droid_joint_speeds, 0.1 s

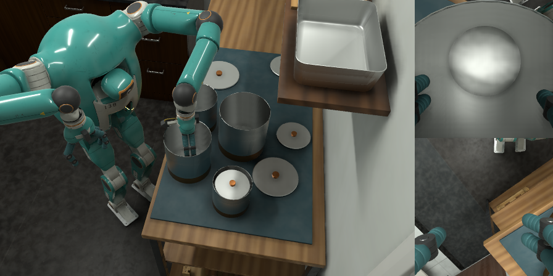R joints 125 89 -91 122 118 -90 -32, 353 -258 1113, 0 0 -100, 0 100 0, 82, tips 0 -50 146, 12 49 147, -12 49 147. L joints 112 41 -91 87 108 -79 30, 482 36 1001, 0 0 -100, -80 60 0, 117, tips 0 67 146, 12 -66 147, -12 -67 147. Torso joints 474. Base. Camera 1077 -494 2051, -42 45 -79, 73 69 0

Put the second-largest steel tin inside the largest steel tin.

[-0.01, 0.00, 0.00, -0.01, 0.00, 0.00, -0.01, 0.34, 0.000, 0.000, 0.000, 0.000, 0.000, 0.000, 0.000, 0.000, 0.000, 0.00, -0.01, 0.00, -0.02, 0.00, 0.00, -0.01, 0.00, 0.000, 0.014, -0.001, 0.000, -0.018, -0.004, 0.000, 0.000, 0.000, 0.000, 0.000, 0.000, 0.00]
